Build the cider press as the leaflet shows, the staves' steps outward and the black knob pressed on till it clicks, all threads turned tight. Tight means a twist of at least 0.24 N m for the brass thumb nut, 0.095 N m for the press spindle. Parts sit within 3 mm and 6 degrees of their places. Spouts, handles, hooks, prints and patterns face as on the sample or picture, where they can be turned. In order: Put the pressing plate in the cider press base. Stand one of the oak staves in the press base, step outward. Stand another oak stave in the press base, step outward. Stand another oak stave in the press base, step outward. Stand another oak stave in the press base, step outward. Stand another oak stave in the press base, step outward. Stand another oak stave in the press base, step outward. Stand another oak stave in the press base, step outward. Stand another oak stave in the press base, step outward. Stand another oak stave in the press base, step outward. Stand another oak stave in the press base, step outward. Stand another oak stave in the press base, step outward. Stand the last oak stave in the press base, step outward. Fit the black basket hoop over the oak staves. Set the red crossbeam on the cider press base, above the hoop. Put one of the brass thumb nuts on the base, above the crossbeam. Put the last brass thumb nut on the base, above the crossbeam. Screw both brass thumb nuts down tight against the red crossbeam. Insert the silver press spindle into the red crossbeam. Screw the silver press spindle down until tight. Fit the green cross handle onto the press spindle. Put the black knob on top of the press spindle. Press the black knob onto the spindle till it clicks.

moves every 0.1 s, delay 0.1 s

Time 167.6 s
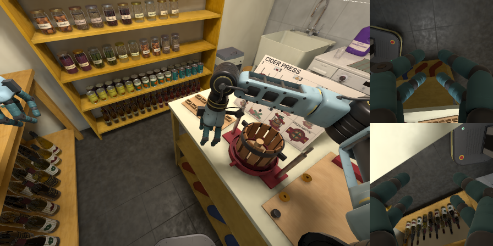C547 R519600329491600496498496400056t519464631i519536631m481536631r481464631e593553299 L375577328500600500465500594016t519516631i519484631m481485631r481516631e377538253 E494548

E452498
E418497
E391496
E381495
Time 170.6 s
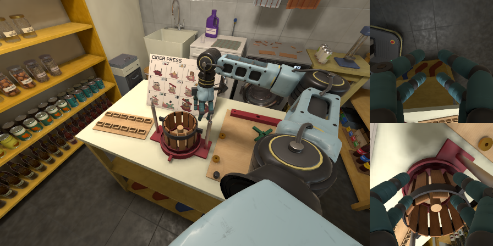C546 R521602367497600495516495401056t519464631i519536631m481536631r481464631e583550326 L341578230500600500414500552016t519516631i519484631m481485631r481516631e389539172 E455546

R578511526502514498500e523496475
R578511526501514498500e519499478
R578510526501514498500
R579511526501514499500
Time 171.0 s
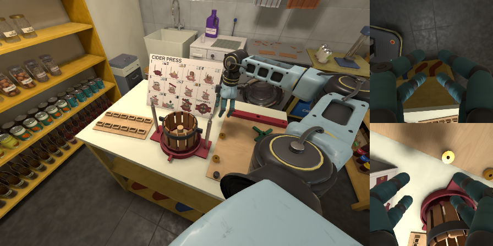C546 R546606376498600496500496400056t519464631i519536631m481536631r481464631e591548317 L341578230500600500414500552016t519516631i519484631m481485631r481516631e388539172 E455546

R579511525502514498500
R579511525502514498500
R578511525502514498500
R577512526502514498500
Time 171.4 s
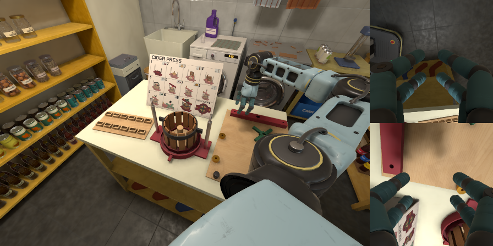C546 R572610385498600498484497401056t519464631i519536631m481536631r481464631e594547313 L341578230500600500414500552016t519516631i519484631m481485631r481516631e388539172 E455546

R575516526502514498500
R566529522502512498500
R554541518502510499500
R536545512
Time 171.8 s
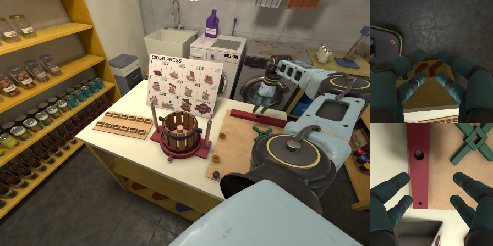C546 R595617393498600498469498405056t519464631i519536631m481536631r481464631e591549317 L341578230500600500414500552016t519516631i519484631m481485631r481516631e388539172 E455546

R520539507502504498500
R508525503
hold
hold
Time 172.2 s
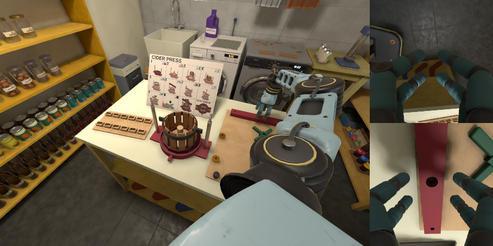C546 R603629395499600500465499406056t519464631i519536631m481536631r481464631e584553324 L341578230500600500414500552016t519516631i519484631m481485631r481516631e388539172 E455546

hold
hold
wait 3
R499499498
hold
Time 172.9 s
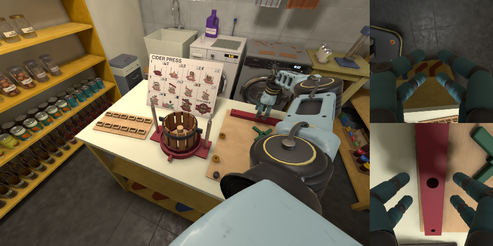C546 R603629396500600500465500406056t519464631i519536631m481536631r481464631e584553324 L341578230500600500414500552016t519516631i519484631m481485631r481516631e388539172 E455546

R499499498
hold
hold
hold
R500507498500499500500
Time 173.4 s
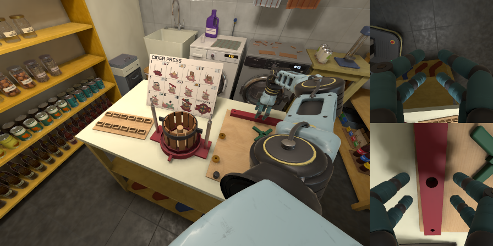C546 R602629395500600500465500406056t519464631i519536631m481536631r481464631e584553324 L341578230500600500414500552016t519516631i519484631m481485631r481516631e388539172 E455546

R500516498
R500522498
R500522499
R500515499500500500500
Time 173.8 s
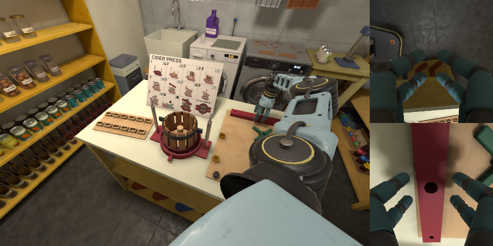C546 R602634395500600500466500406056t519464631i519536631m481536631r481464631e583554325 L341578230500600500414500552016t519516631i519484631m481485631r481516631e388539172 E455546

hold
hold
Rt500506500i500494500m500494500r500506500
Rt500512500i500488500m500488500r500512500
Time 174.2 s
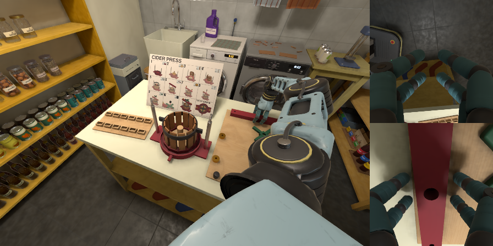C546 R602637395500600500466500406056t519464631i519536631m481536631r481464631e581555326 L341578230500600500414500552016t519516631i519484631m481485631r481516631e388539172 E455546

Rt500512500i500488500m500488500r500512500
Rt500512500i500488500m500488500r500512500
Rt500503499i500496499m500495499r500504499
Rt500510497i500483495m500483495r500516496
Rt500518493i500471488m500471488r500527489
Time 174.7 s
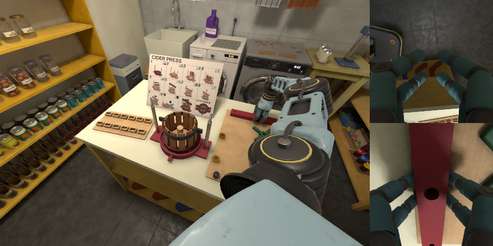C546 R602637395500600500466500406036t519474631i519527631m481526631r481474631e581555327 L341578230500600500414500552016t519516631i519484631m481485631r481516631e388539172 E455546

Rt500521492i500468486m500468486r500531487
Ri500469487m500469487
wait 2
R500487499
R498474498
R487457495500500501500
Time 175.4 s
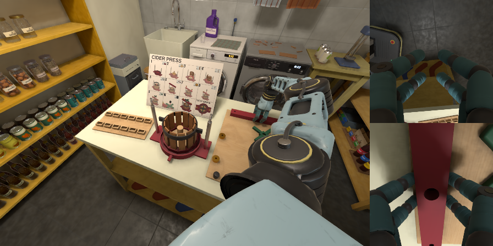C546 R602636395500600499466499406034t519475630i519526631m481526631r481475631e581555326 L341578230500600500414500552016t519516631i519484631m481485631r481516631e388539171 E455546

R473447491e527484475
R455443487e526486473
R442449484500501500500e520491477
R433456483e513494484
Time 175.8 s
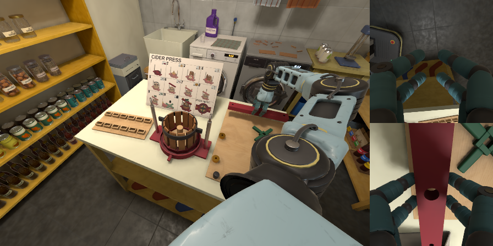C546 R593621393499600499466499406034t519475630i519526631m481526631r481475631e589550319 L340577229500600500414500552016t519516631i519484631m481485631r481516631e388539172 E455546

R430463482500501500500
R428465482
R428465481
R427465480
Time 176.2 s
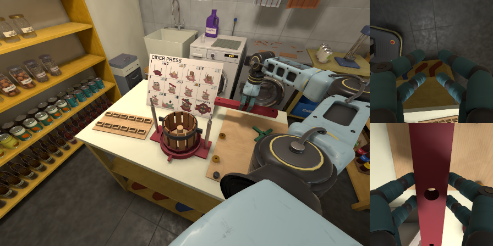C546 R571609388500600500465500407034t519475630i519526631m481526631r481475631e593548314 L341578230500600500414500552016t519516631i519484631m481485631r481516631e388539171 E455546

R428465480499501501500
R428465480
R428464479
R428464478
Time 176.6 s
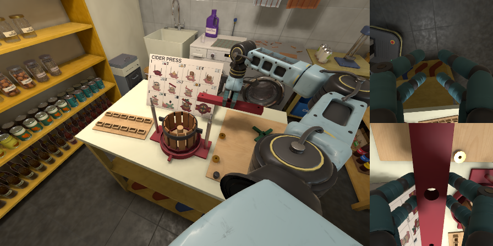C546 R548599382500600500464500407034t519475630i519526631m481526631r481475631e591548317 L341578230500600500414500552016t519516631i519484631m481485631r481516631e388539172 E455546

R428464476
R429465474
R431465472500501501500
R433465469
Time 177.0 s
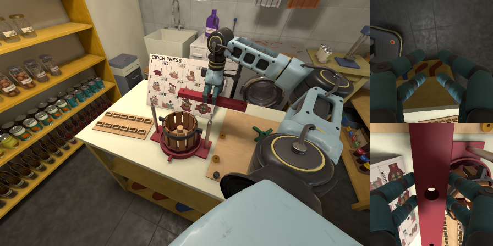C546 R525588375500600500463500407034t519475630i519526631m481526631r481475631e583549325 L341578230500600500414500552016t519516631i519484631m481485631r481516631e388539171 E455546

R435465465e459496526
R438466462e458495524
R444469461499500500500e459493521
R459484468e470494514
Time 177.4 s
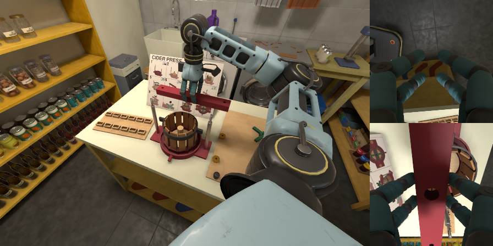C546 R503578364500600500462500407034t519475630i519526631m481526631r481475631e571549333 L341578230500600500414500552016t519516631i519484631m481485631r481516631e389539171 E455546

R474499478e482497508
R488506489e493500503
hold
R501501498
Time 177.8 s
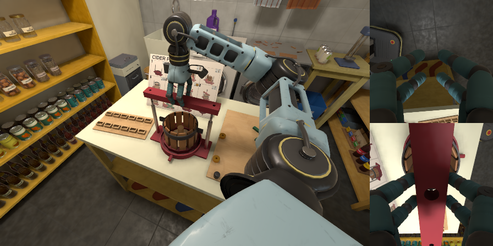C546 R495577358500600500462500407034t519475630i519526631m481526631r481475631e564547337 L341578230500600500414500552016t519516631i519484631m481485631r481516631e389539171 E455546

hold
hold
hold
hold
Rt500519493
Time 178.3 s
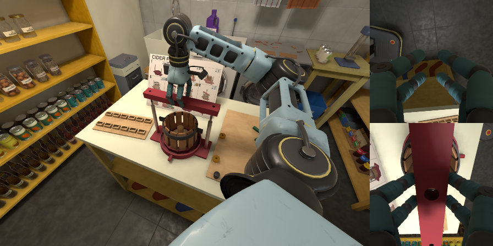C546 R494578358500600499462499407034t519475630i519526631m481525631r481475631e564547337 L341578230500600500414500552016t519516631i519484631m481485631r481516631e389539171 E455546

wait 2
R501498499
R501500499501500501500
R500502499
R500503499
R500504499
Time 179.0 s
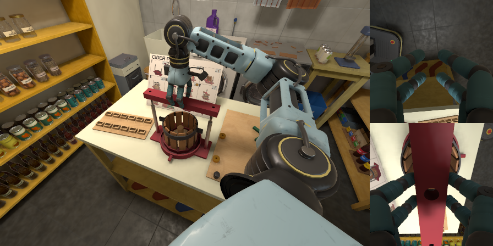C546 R494579358499600500462499407034t519475630i519526631m481525631r481475631e565548337 L341578230500600500414500552016t519516631i519484631m481485631r481516631e389539171 E455546

R500504499
R500504498
R501504498
R501504498
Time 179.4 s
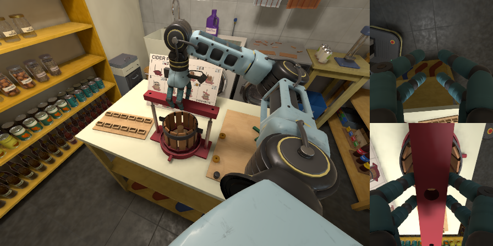C546 R494581358499600500462500407034t519475630i519526631m481525631r481475631e565548336 L341578230500600500414500552016t519516631i519484631m481485631r481516631e389539171 E455546

R501504499
R501504499
R500504499
R500503498
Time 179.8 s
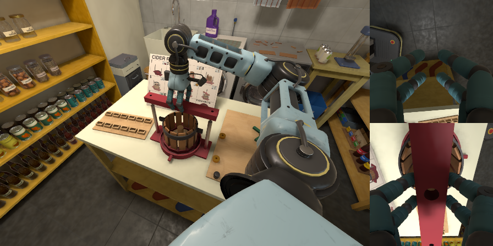C546 R494584358499600500462500407034t519475630i519526631m481525631r481475631e566549336 L341578230500600500414500552016t519516631i519484631m481485631r481516631e389539171 E455546

R501503498
R501504498
R501504498
R501504499
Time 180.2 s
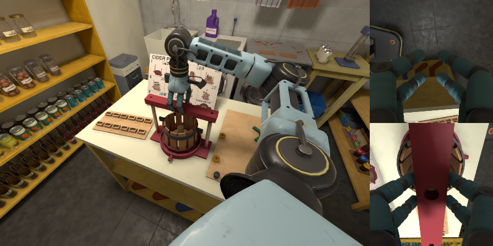C546 R494586358499600500462500407034t519475630i519526631m481525631r481475631e566549336 L341578230500600500414500552016t519516631i519484631m481485631r481516631e389539171 E455546

R501504499
R501504499
R501504498
R500504498
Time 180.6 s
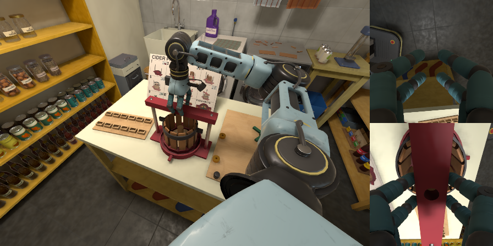C546 R494588358499600500462500407034t519475630i519526631m481525631r481475631e567550336 L341578230500600500414500552016t519516631i519484631m481485631r481516631e389539171 E455546

R500504498
R500503498
hold
hold
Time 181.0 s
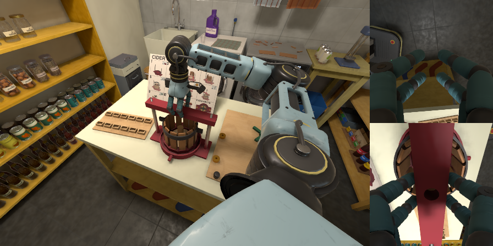C546 R494590358499600500462500407034t519475630i519526631m481525631r481474631e567550336 L341578230500600500414500552016t519516631i519484631m481485631r481516631e389539171 E455546

hold
R501497499
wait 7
R501499498t500513496i500478492m500477492r500522492
R501500498t500504499i500493498m500493498r500507498
R501501499t500499500i500501500m500501500r500499500
Rt500497500i500504500m500504500r500497500
Rt500495500i500505500m500506500r500495500
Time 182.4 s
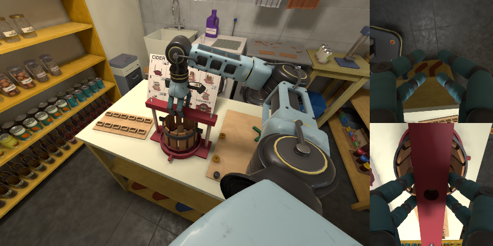C546 R494590358499600500462500407037t519473630i519527631m481527631r481473631e567550336 L341578230500600500414500552016t519516631i519484631m481485631r481516631e389539172 E455546

Rt500490500i500510500m500511500r500490500
Rt500492501i500508500m500508500
Ri500505500r500494500
Rr500498500
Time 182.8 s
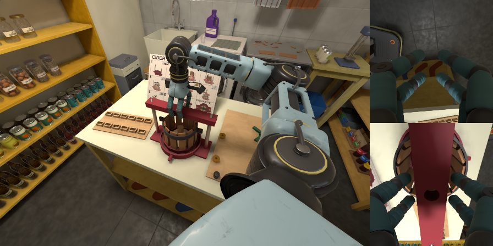C546 R494591358499600500462500407053t519465630i519535631m481535631r481465631e567550336 L341578230500600500414500552016t519516631i519484631m481485631r481516631e389539172 E455546

hold
R501497499
R501486499
R501472499t499505500i500495500m500495500r500505500
R500454499
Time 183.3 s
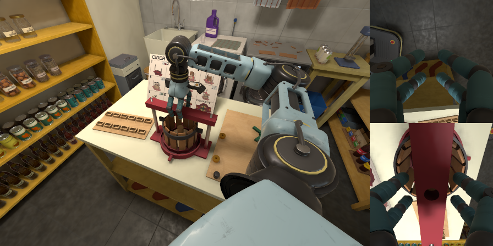C546 R494590358499600500462500407056t519463631i519536631m481537631r481463631e567550336 L341578230500600500414500552016t519516631i519484631m481485631r481516631e389539172 E455546

R503443501500498500500t500505500i500495500m500495500r500505500
R512444507500488500500t500501500i500499500m500498500r500502500
R524459515501477500500t500507498i500489498m500489498r500511498
R536492523501465500500t500502500i500498500m500498500r500502500
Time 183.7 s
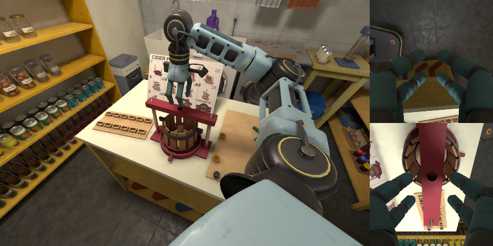C546 R495574359499600500465500406047t519468631i519532631m481532631r481468631e564547337 L341578230500600500414500552016t519516631i519484631m481485631r481516631e389539172 E455546

R545523528501457500500t500509499i500487498m500487498r500513498
R549546528500453500500t500499501i500503501m500503501r500497501
R551556524501451500500
R551559515501450500500m500506501
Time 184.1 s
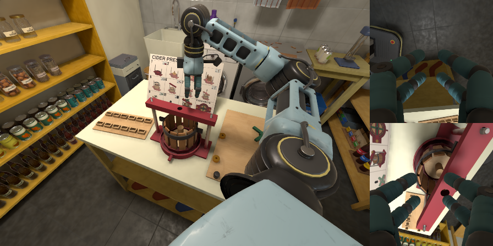C546 R507576367499600500508500400033t518474631i519523630m481524630r481476630e572548333 L341578230500600500414500552016t519516631i519484631m481485631r481516631e389539172 E455546

R552560505502449500500t500498500
R552560494502449500500
R551559485501449500500e537497464
R550558477501450500500
